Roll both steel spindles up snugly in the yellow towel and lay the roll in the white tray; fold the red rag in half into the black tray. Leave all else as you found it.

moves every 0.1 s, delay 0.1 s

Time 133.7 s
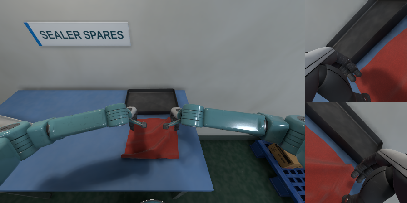C546 R523625332500600497495503600037t515521624i521574625m505574625e595570287 L472625333500600497497497400037t515479624i521427626m504427625e401577287 E500546

R488496469502498500500e496504500 L504496467502501500500e497503496
R491497476502498500500e496504500 L504497474502501500500
R495499484 L503498481
R498500492 L502499490
R499500498500500500500
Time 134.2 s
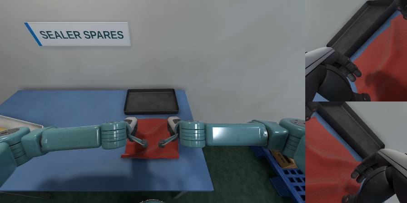C546 R518623318500600501492499600037t515521624i521573625m505574625e593573287 L474623318500600501495501400037t515479624i521427626m504427625e399579284 E500546

hold
hold
R500500500
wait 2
R499504500 L500504501500501500500
R499509501 L500509502
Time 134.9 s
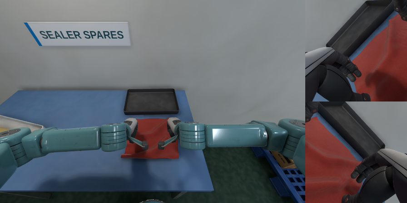C546 R518623318500600501492499600037t515521624i521573625m505574625e593573287 L474623317500600501495501400037t515479624i521427626m504427625e400579284 E500546

R499515501 L499515502
R499519501 L500519502500501500500
R500517500 L500517501
R500512500 L500512501
R500506500 L500507500
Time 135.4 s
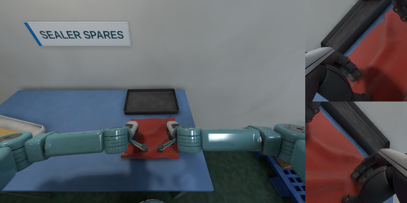C546 R517632318500600501492499600037t515521624i521573625m505574625e592577285 L474632318500600500493500400037t515479624i521427626m504427625e399582282 E500546

hold
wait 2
R500501500 L500500500
R500503500 L500502500
R500503500 L500503500
R500503500 L500503500
